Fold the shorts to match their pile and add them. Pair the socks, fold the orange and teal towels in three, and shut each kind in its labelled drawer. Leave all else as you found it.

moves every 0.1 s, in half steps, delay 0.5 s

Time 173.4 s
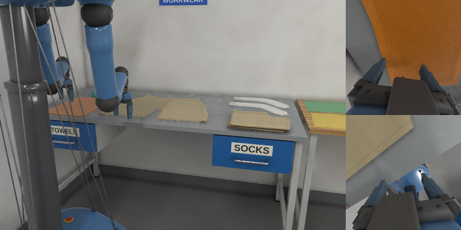C517 R434624655500600500579500439094e431582576 L335620727500600500579500439094e343580650

hold
E492499
E470495
E439489
E407484
E379479
E361476
E353475
E356476
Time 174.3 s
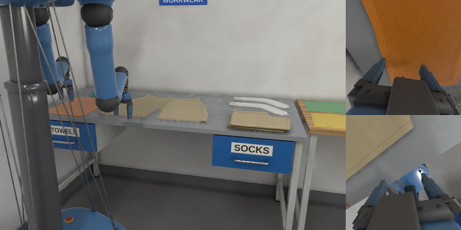C517 R434624655500600500579500439094e431582576 L335620727500600500579500439094e343580650

E371478
E396482
E428488
hold
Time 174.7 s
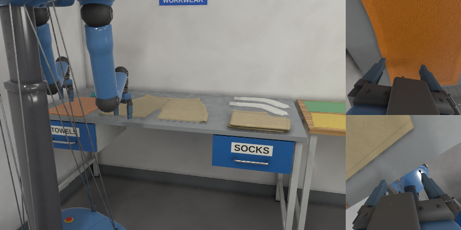C517 R434624655500600500579500439094e431582576 L335620727500600500579500439094e343580650

hold
hold
hold
hold
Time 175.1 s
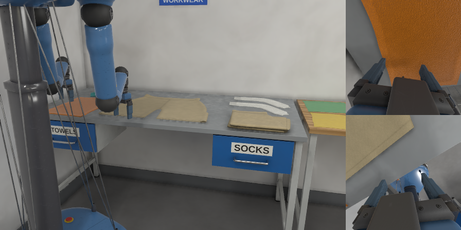C517 R434624655500600500579500439094e431582576 L335620727500600500579500439094e343580650

hold
hold
B501498501
B504493503
B509485508
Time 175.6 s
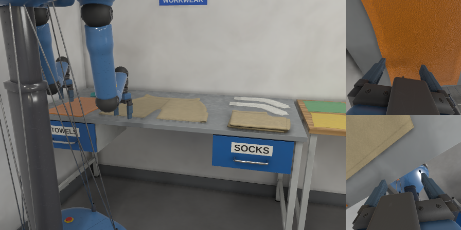C517 R434624655500600500579500439094e431582576 L335620727500600500579500439094e343580650

B515476512
B519468516
B523462519
L504498499 B527456522
B531451524
B533448527
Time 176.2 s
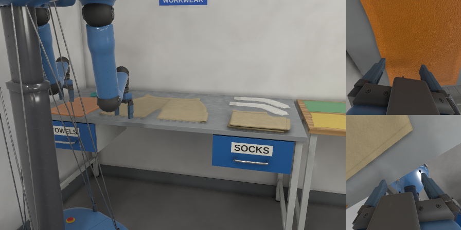C517 R436624655500600500580500440094e435582577 L336620726500600500580500439094e346580649

B534446528
B535444529
B536443529
B535444528
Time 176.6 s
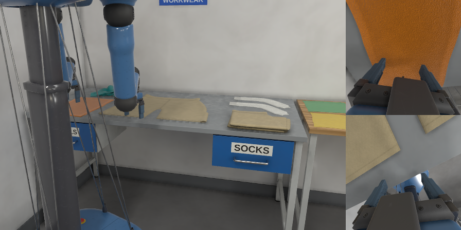C517 R449624656500600500583500443094e454582578 L346620722500600500582500443094e361580645

B533447527
B531451525
B528455523
B524461520
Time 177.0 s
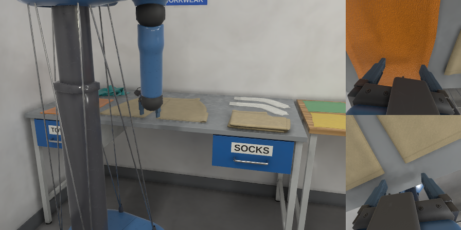C517 R470624659500600500587500451094e482582582 L361620717500600500587500450094e383580641

B520467517
B516474513
B511482509
B506490505
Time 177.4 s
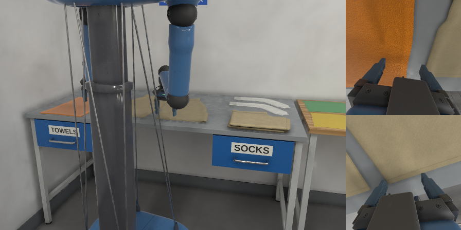C517 R494624666500600500591500459094e509582589 L380620712500600500591500459094e406580639

hold
hold
hold
hold
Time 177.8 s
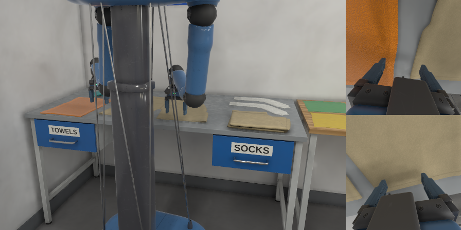C517 R507624670500600500593500464094e526582594 L391620710500600500593500464094e421580639

hold
hold
hold
hold
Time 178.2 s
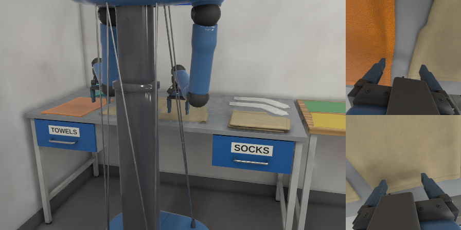C517 R508624671500600500594500465094e529582595 L392620710500600500594500465094e423580639

hold
B501501503
B503502512
B506505526
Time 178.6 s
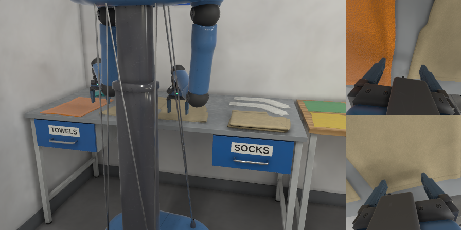C517 R508624671500600500594500465094e529582595 L392620710500600500594500465094e423580639

B509508540
B511510552
B513512561
B515513568
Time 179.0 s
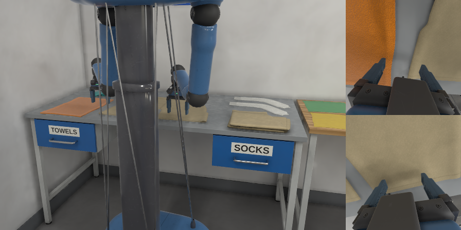C517 R508624671500600500594500465094e529582596 L392620710500600500594500465094e423580639

B516514571
B515514571
B514513568
B513512562
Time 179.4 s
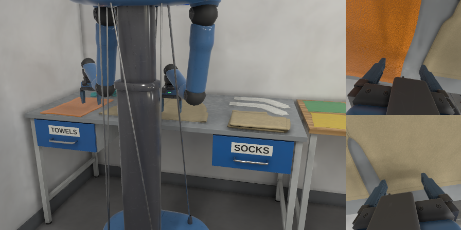C517 R498624677500600500597500474094e525582606 L379619705500600500597500474094e415580637

B512510553
B509508542
B506505529
B503502515
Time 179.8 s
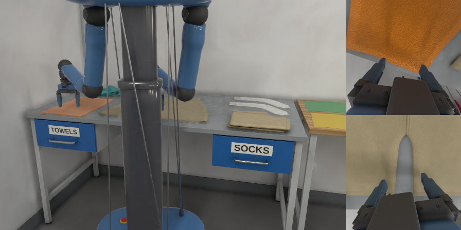C517 R470624689500600500600500498094e514582624 L348620688500600500600500498094e400580631

hold
hold
hold
hold
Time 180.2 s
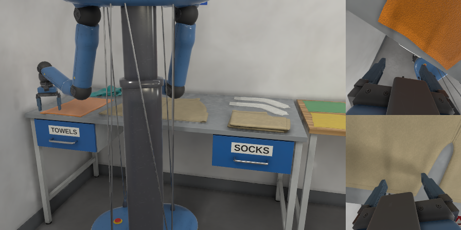C517 R449624693500600500599500514094e503582636 L328620671500600500599500514094e389580624

hold
E499497
E488479
E469449
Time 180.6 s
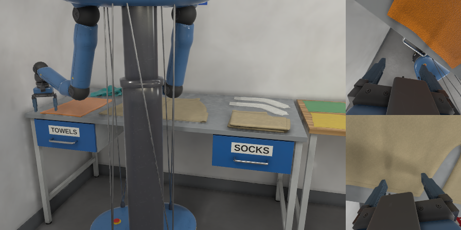C517 R446624693500600500599500517094e502582638 L326620668500600500599500517094e388580622

E448416
E433393
E428385
E435396
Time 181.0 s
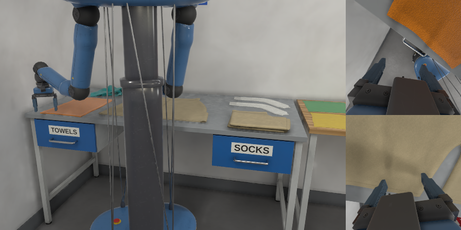C517 R446624693500600500599500517094e502582638 L326620668500600500599500517094e388580622

E452424
hold
hold
hold
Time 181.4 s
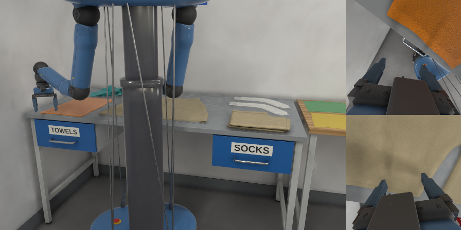C517 R446624693500600500599500517094e502582638 L326620668500600500599500517094e388580622

hold
hold
hold
hold
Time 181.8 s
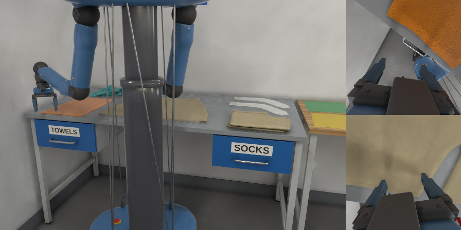C517 R446624693500600500599500517094e502582638 L326620668500600500599500517094e388580622

E504507
E518529
E538560
E558591
E570611
E571614
E560597
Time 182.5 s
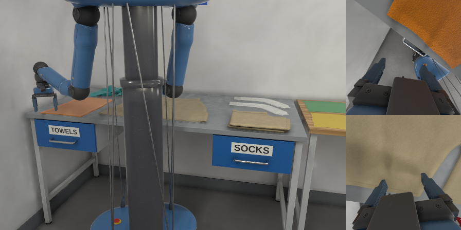C517 R446624693500600500599500517094e502582638 L326620668500600500599500517094e388580622

E540565
hold
hold
hold
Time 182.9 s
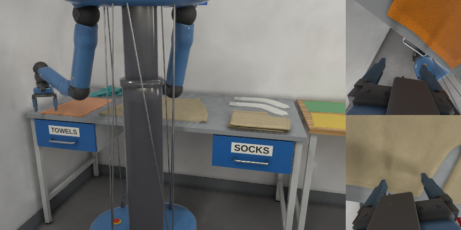C517 R446624693500600500599500517094e502582638 L326620668500600500599500517094e388580622

hold
hold
hold
R504500523504500501497 L519500505500502500497
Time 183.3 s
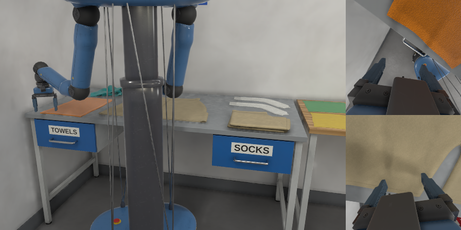C517 R446624693500600500599500517094e502582638 L326620668500600500599500517094e388580622

R508500548508502501492 L540502513500506500492
R512502573510502502500 L561506521500510500500
R513502589514502500487 L575506527500512500494
R514502596516502501500 L578506528500512500500
R516500596516502503496 L578506528500512500495
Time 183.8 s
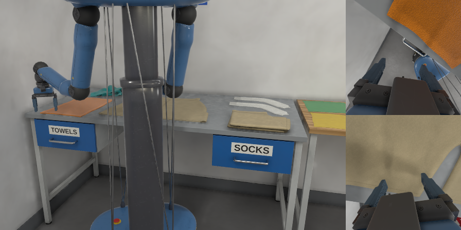C517 R446624693500600500599500517094e502582638 L326620668500600500599500517094e388580622

R516500596516502503500 L578506528500512498500
R514502596516504503495 L580506528500514498496
R514500596516504501500 L580508528500514498500
R514500596516502501495 L578508528500512500495
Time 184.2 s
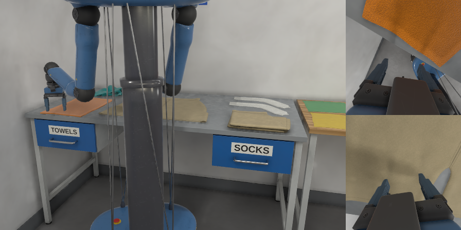C517 R448625710499600509599499515081e499581643 L341621673500600500600500509081e395582620

R514500598516502503500 L578506528502512500500
R514500596516502503495 L578506528502512498495
R514500596518502503500 L578506528500512498500
R514500596518502503495 L581506526500512498495
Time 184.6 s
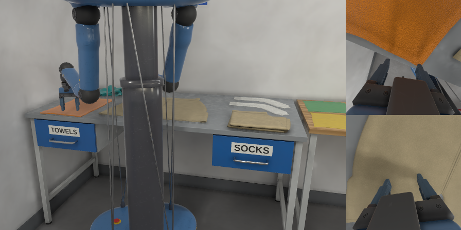C517 R452626732498598520599500513072e497578652 L358622680500600499600500499072e402583616

R514500596516504501500 L581506526500512498500
R514500596516504501495 L578506528500512498495
R514498596516502503500 L578506530500512500500
R513498591516502503500 L575506527500512500500
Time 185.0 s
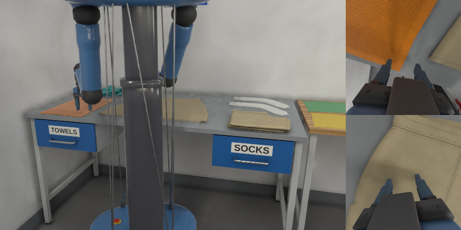C517 R455626753497595531599499512062e494573663 L376624686500600500599500490062e405583614

R510498573512502502500 L559504520500510498500
R506500548508500501500 L540502515500506498500
R502498525506500501500 L521502508500504498500
R501498506502500500497 L506500501500502498497
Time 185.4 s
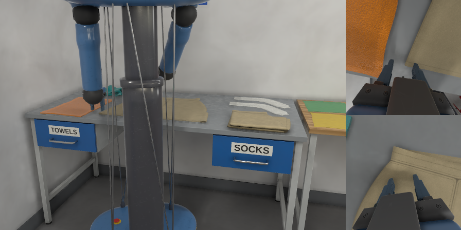C517 R458626772497591541600499509052e492566675 L392625691500600500598500481052e407583614

R500498500502500500497
R500498500500500500497
R500500500500500500497
R500500500500500500497
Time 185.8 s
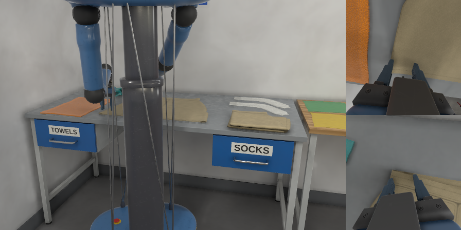C517 R460626788496587549600500509052e491556687 L405626696500600500597500474052e408583618

hold
hold
R498498498 L500502498
R492506485 L498512500502500502500
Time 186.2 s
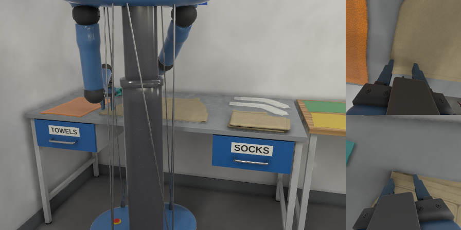C517 R460626789496587550600500508049e491555688 L406626696500600500596500473049e408583618

R486514475 L498520500
R491512482502502500500 L498518498
R497504495 L500510500
R498504500500500500500 L500508500
R500506502 L500508500
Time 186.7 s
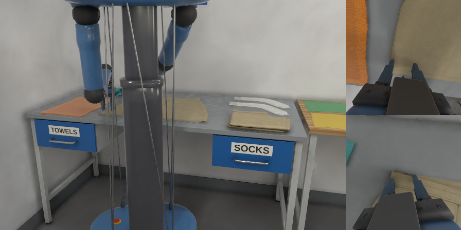C517 R460626789496587550600500508049e491556687 L406627696500600500596500473049e408583618

R499506504 L500508500
R499506504
hold
hold
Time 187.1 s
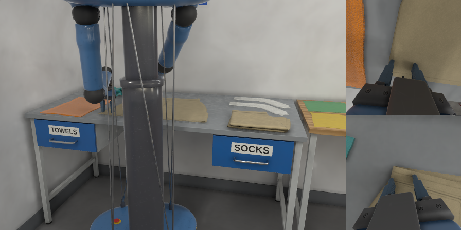C517 R458628786496586550600500508049e490558684 L405630696499600500596501473049e408583617

hold
hold
R500508502
hold
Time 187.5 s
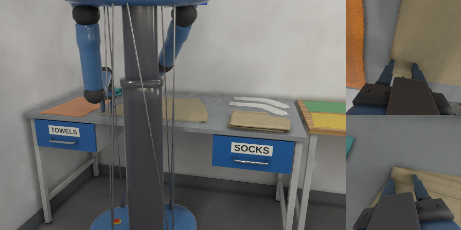C517 R458629786496586550600500508049e490557685 L405631696500600501596500473049e408583617

hold
R500508502500500502494 L500508500500500500494
hold
R500508502498500500493 L500508500500500500494
R500508502498500500504
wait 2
R502508500500500500493 L498508500498500502492
hold
R502510502
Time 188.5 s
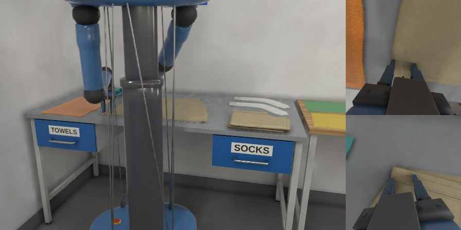C517 R458629786497586550600500508048e490557686 L405631696500600501596500473044e408583617

L500508500500500500500
R500510500
hold
R500510500500500502493 L498510500500500500493
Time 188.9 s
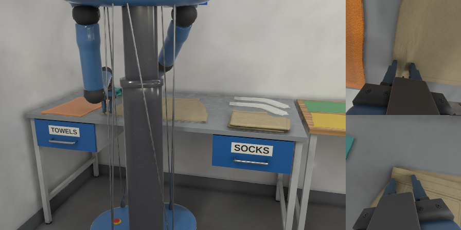C517 R458629786496586550600500508043e490557686 L405631696500600500596500473035e408583617

hold
L498508500
R502510500498500500500
hold
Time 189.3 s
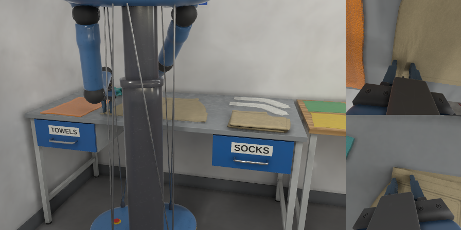C517 R458629786497586551600499508035e489556686 L406631696500600501596500473035e408583617

hold
R500510500498500500493 L498510500498500502493
hold
hold
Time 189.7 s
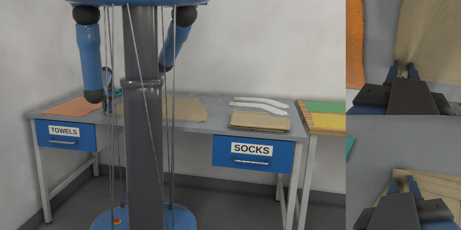C517 R458629786496586551600500508029e490557686 L405631696500600501596500473029e408583617

L498508500
hold
hold
R502510500500500500492 L500508500500500500492
hold
